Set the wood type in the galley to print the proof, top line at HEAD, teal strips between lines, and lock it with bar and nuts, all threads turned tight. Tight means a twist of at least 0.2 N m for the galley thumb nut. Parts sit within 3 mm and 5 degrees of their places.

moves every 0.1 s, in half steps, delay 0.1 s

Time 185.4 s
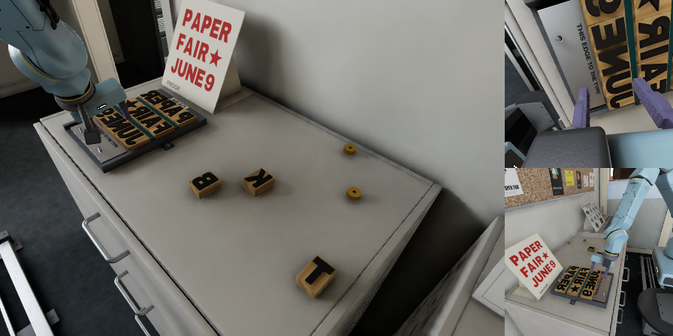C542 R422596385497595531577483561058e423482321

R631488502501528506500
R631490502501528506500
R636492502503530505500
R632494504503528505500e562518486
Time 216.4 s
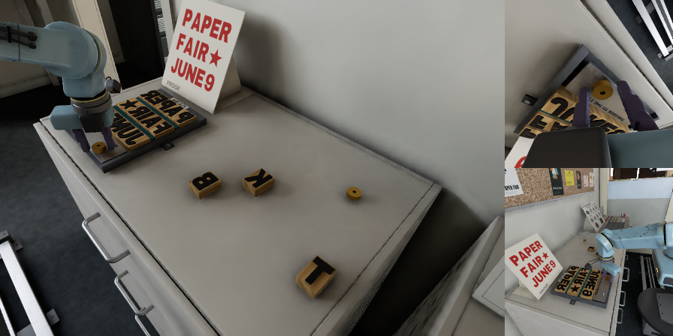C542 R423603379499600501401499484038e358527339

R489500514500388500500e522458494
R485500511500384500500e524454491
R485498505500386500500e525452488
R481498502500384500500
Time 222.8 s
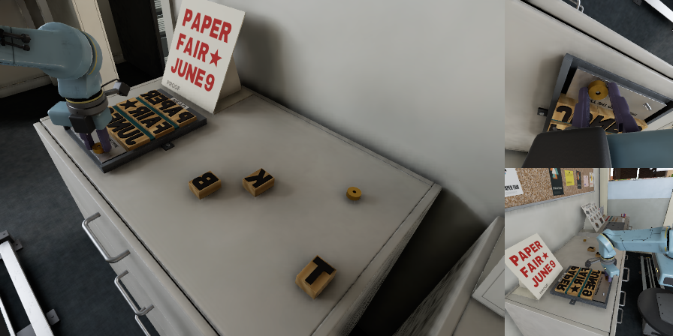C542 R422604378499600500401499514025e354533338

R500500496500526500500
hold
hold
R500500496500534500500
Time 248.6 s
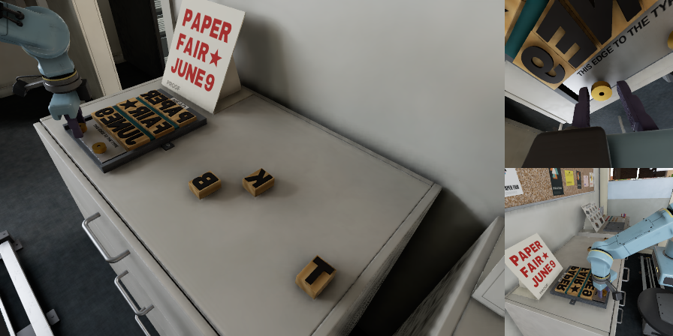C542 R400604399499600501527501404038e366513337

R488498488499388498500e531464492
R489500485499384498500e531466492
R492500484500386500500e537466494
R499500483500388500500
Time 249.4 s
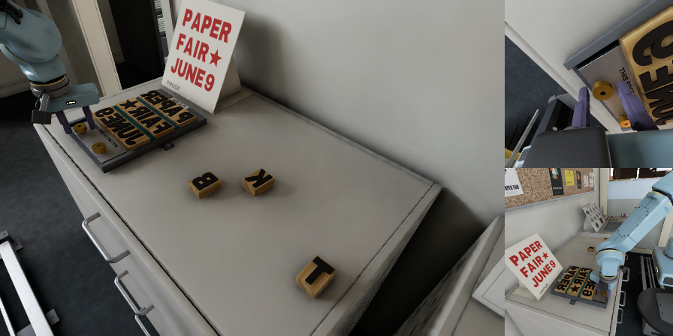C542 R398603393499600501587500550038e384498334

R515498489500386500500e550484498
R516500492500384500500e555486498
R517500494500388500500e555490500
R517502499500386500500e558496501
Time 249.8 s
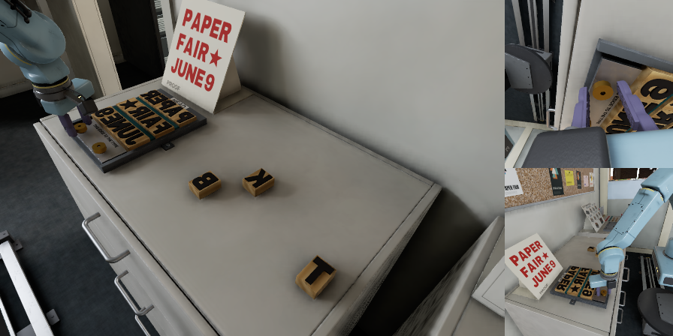C542 R401603391500600501518499598038e395494334

R517500503500388500500e557500504
R515500508500386500500e554504506
R512500512500388500500e550508507
R506500513500406500500e540510505
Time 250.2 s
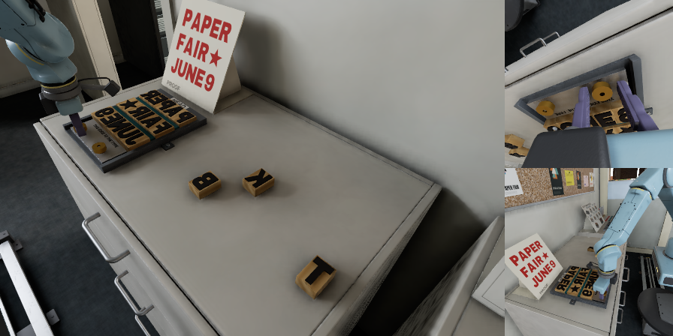C542 R404603392500600501437499577038e407494334

R502500513500428500500e528510507
R499500507500460500500
hold
hold
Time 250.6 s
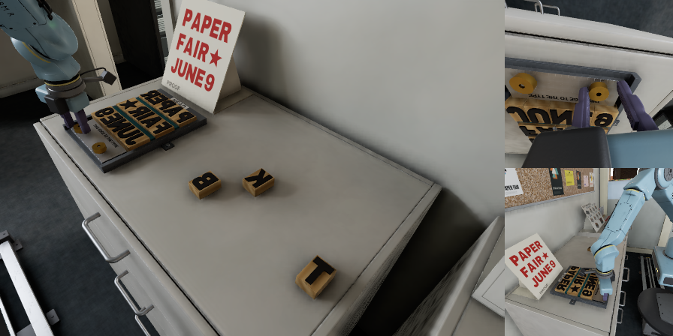C542 R405603394500600501409499542038e413495335

R498500501500502500480
hold
hold
hold
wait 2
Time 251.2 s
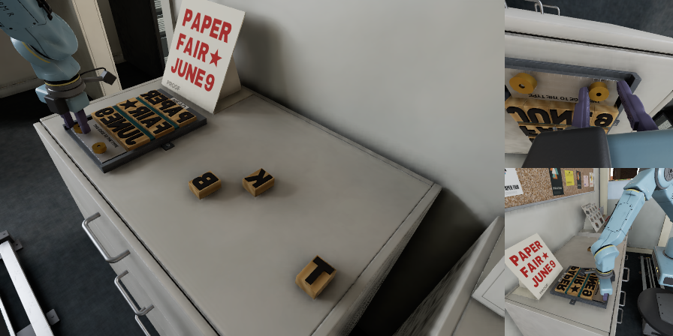C542 R405603394500600501410500543036e413495335

hold
hold
hold
R500500500500500500490
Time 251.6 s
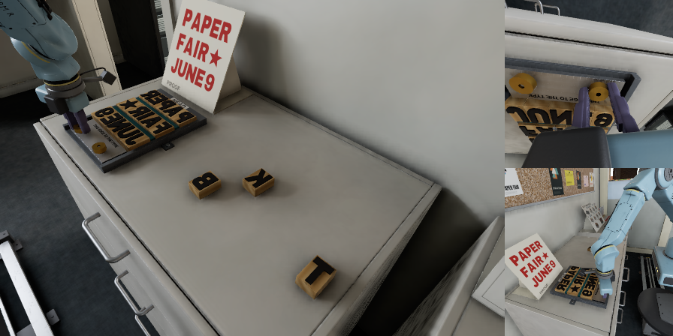C542 R405603394500600501410500543025e413495335

R500500500500504500500
R498500496500528500500
R496500495501558502500
R492500493501586502500
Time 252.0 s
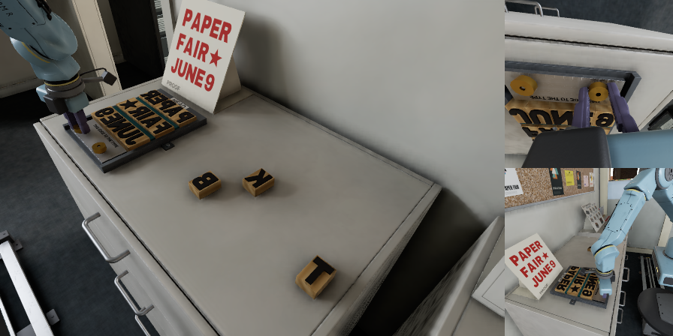C542 R405603393500600501414500551025e412495335

R489500492501604502500
R488500494500612500500e447496496
R488500497500612500500e444500498
R488500499500612500500e445504497
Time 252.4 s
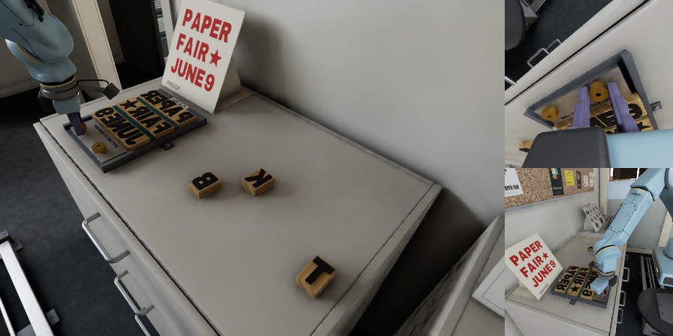C542 R403603392500600500471499596025e404494335

R489500501500612500500e445506497
R488500503500616500500e445510500
R489500505500616500500e445514500
R492500506500616500500e445518502
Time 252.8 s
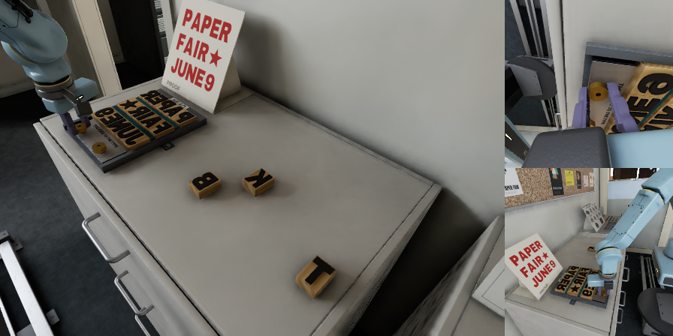C542 R400603393499600501553500585025e392496334

R494500507500614500500e448520502
R495500509500616500500e446524503
R498500510498616501500e449530504
R500500509498616501500e452532505
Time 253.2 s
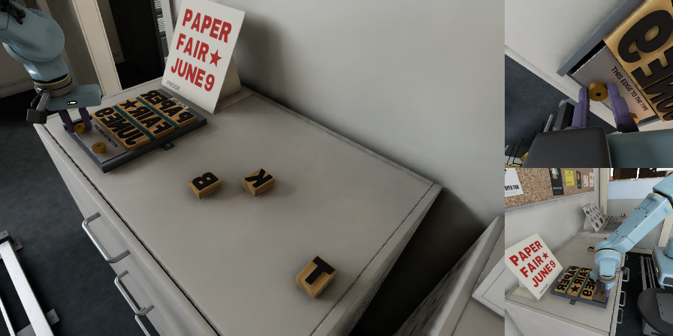C542 R399603395499600501599500515025e381500335

R504500509500614500500e455532504
R507500510500614500500e456536505
R508500507500616500500
R510500506500616500500
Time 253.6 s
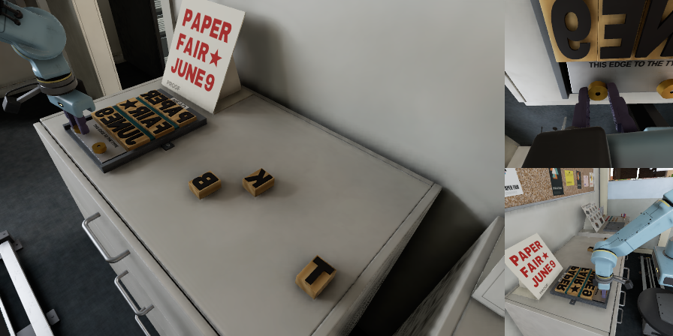C542 R399603397499600501576501435024e371507336

R511500504500614500500
R512500501500614500500e467542505
R513502498500614500500e467546505
R514502496500614500500e469546504
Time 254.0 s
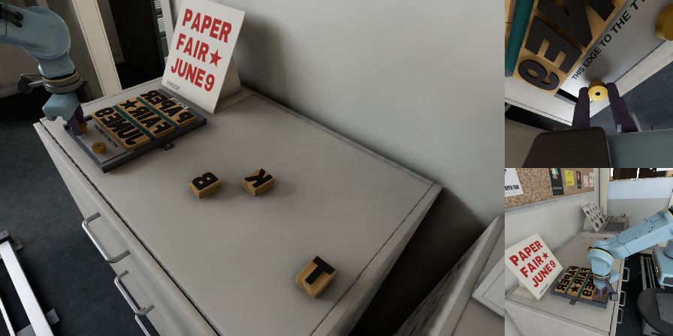C542 R402604398500600501499501400024e363515337

R512502492500612500500e470544503
R511502490500616500500e470544501
R510502489500616500500e471544500
R507502486500614500500e471546498
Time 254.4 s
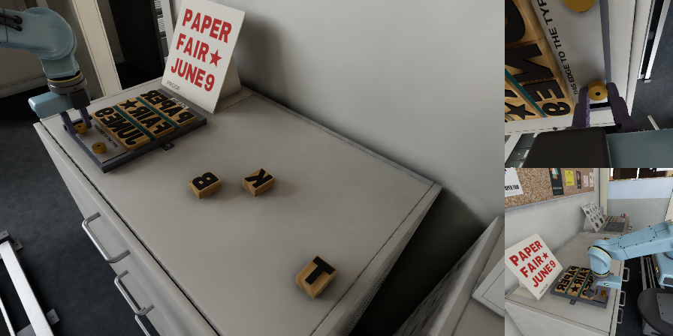C542 R404604398499600500431500428024e356525337

R504502485500614500500e469548495
R501502484500614500500e471548494
R499502485500610500500e472548493
R496502486500596500500
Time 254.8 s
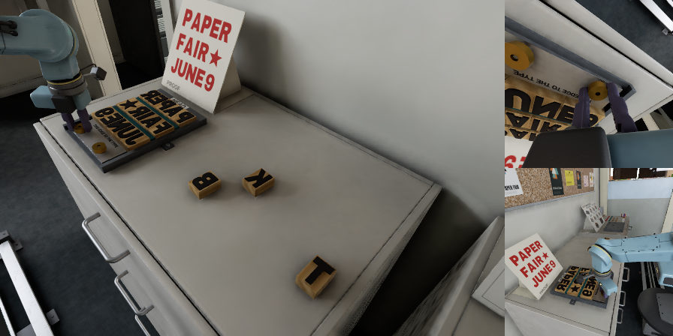C542 R405604395499600500401499516024e350535337

R497502488500574500500
R498502492500542500500
hold
hold
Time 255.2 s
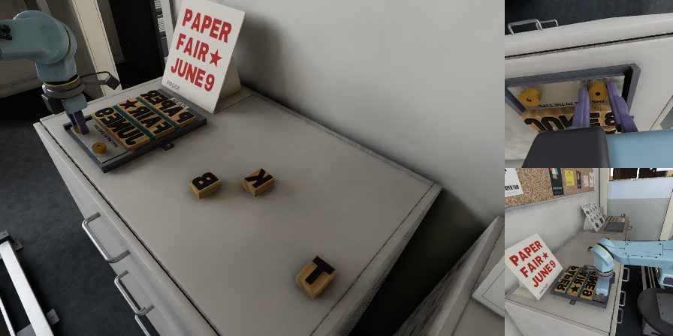C542 R404604393499600501425499566024e347542336

R504502494500498500514
R507502492500494500500
R510502498500470500500
R509502505500442500500
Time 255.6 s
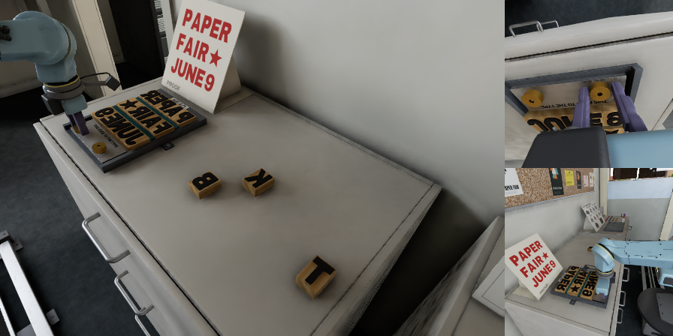C542 R405604393499600501424499565036e347542336

R508500512500414500500
R505498515500394500500e525458506
R502498519500386500500
R499500516499388498500
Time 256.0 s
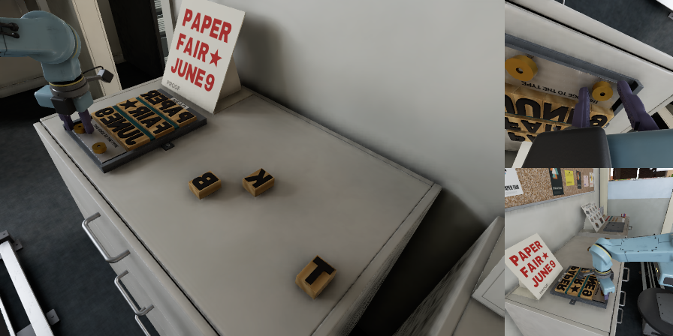C542 R406604395499600501401499511038e352534337

R494500516500386500500
R490500516498386501500e528462502
R488498512500388500500
R485500510500388500500
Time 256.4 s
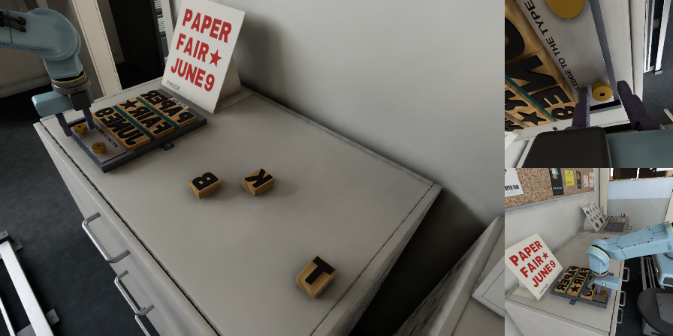C542 R405604398499600501427500431038e358525338

R483498506500388500500
R484500503499386498500e526462494
R481498498500386500500e523464493
R482500495500388500500
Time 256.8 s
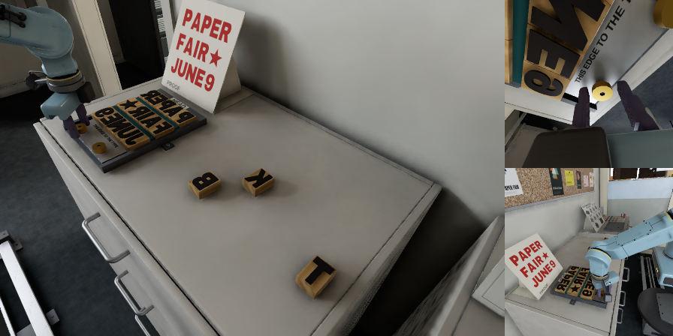C542 R402604400500600501505501400038e364516337

R485500492500384500500
R488500488499384498500
R490498485499388498500
R491498482500388500500e536466492
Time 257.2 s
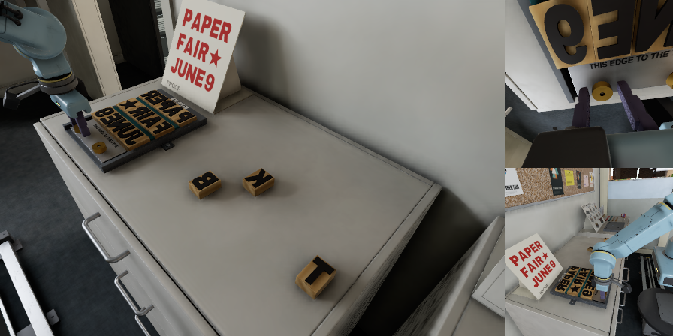C542 R398604398500600501579501439038e371507336

R496500482500388500500e539468493
R500500482500386500500e544470495
R505498482500384500500
R508500483499388498500
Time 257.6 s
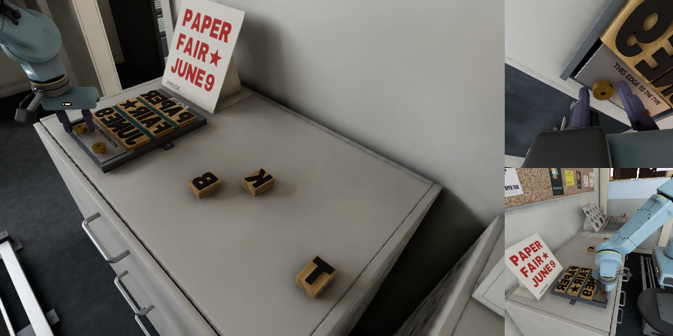C542 R397604394499600501598501521038e380500334

R509500487499386498500
R513500490500386500500
R516500492500386500500e555486500
R517500494500388500500e551492500
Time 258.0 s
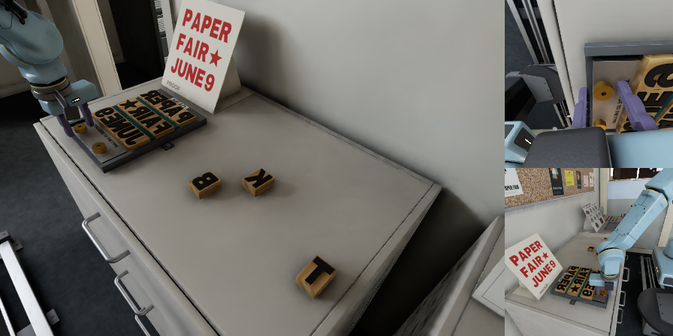C542 R399604391500600500547500588038e393495334

R517502499500386500500e554496501
R519500502500386500500e557500504
R515498508500388500500e554502506
R510500513500390500500e550508507
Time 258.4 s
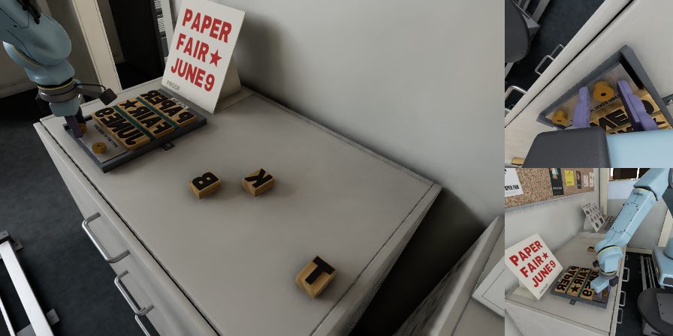C542 R403604391500600501465499594038e404494334

R506502513500406500500e541510507
R501500511500428500500e529510504
R499500507500458500500e515506504
hold
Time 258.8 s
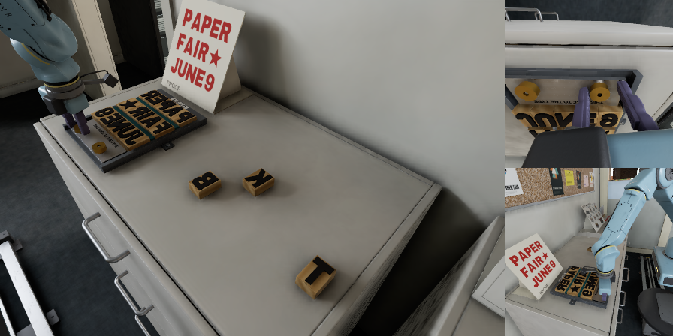C542 R405603393500600501412499548038e413495335

R498500501
hold
R498500501500500500480
hold
hold
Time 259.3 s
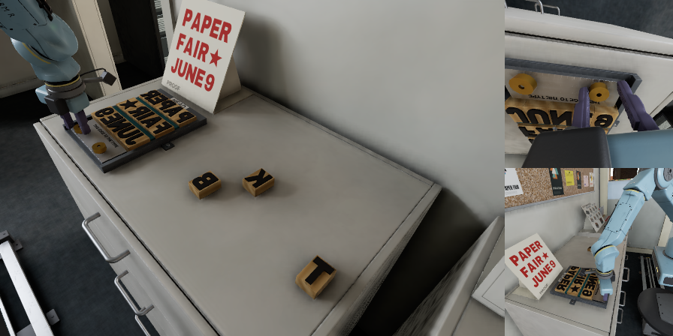C542 R405604393500600501409500542038e414496335

hold
hold
hold
R498500501500506500500
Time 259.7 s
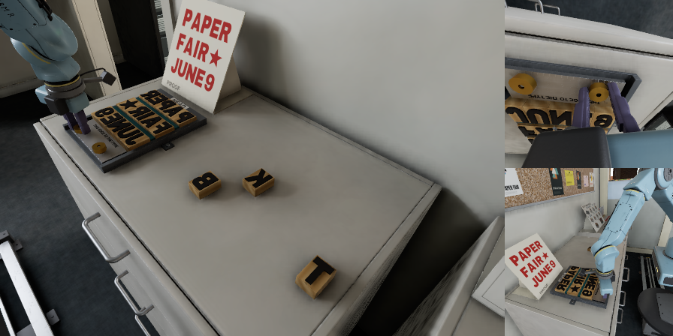C542 R405604393500600501409500542026e413496335

R496500497501530502490
R496500495501558502500
R493500494500584500500
R490500494500602500500
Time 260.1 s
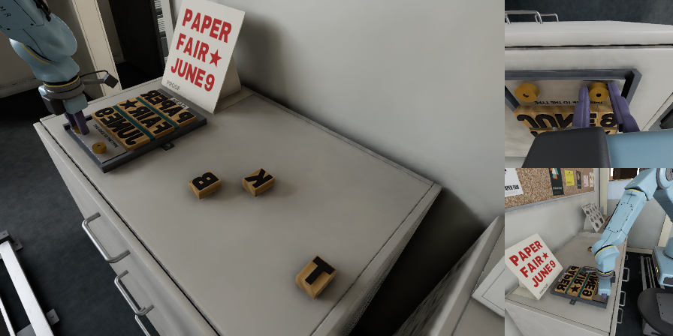C542 R404604393500600501421499561025e411495335

R488500494501612502500e447496496
R489500496501614502500e443500496
R488500499500612500500
R489500501500612500500
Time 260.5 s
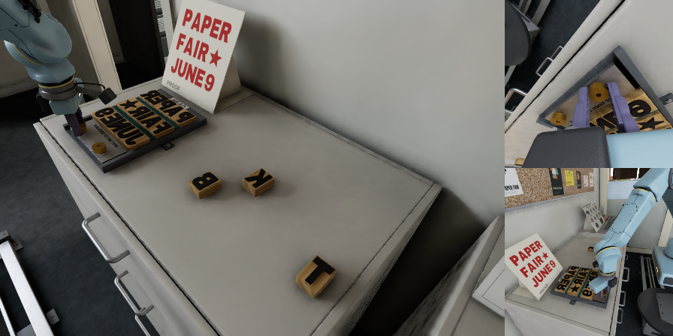C542 R402604392499600500489500599025e401494335

R490500502500610500500
R491500504500612500500
R492500506500614500500e443516501
R494500507500612500500e443520501
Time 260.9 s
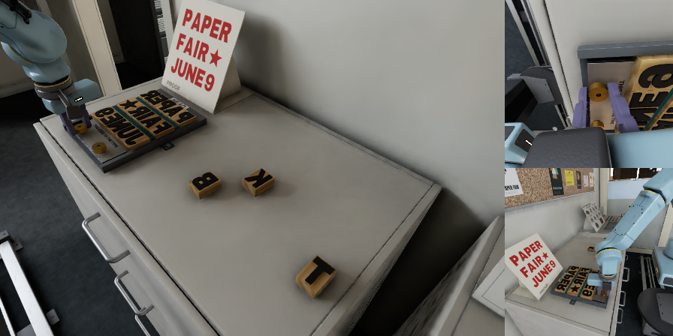C542 R399604393499600501567500574025e390496334

R497500508500612500500e445524502
R499500507498610501500
R502500508498612501500
R503500507498612501500
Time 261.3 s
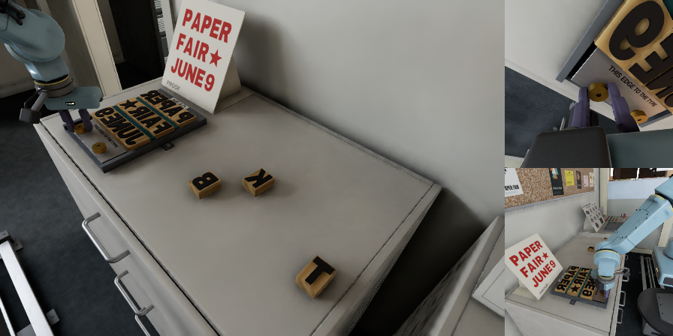C542 R399604396499600501600501500025e379501335

R505500506498612501500
R507500506498612501500e456538505
R508500503498612501500e456542505
R510500502498610501500
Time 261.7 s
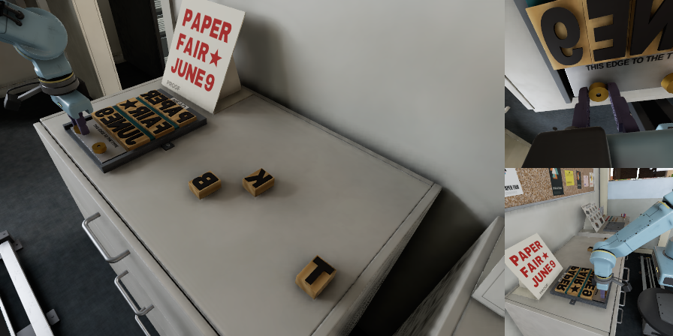C542 R400604398500600501566501425025e370508336

R509500500500612500500
R510500498500612500500
R509500496501612502500e469542504
R509502496501614502500e469546504
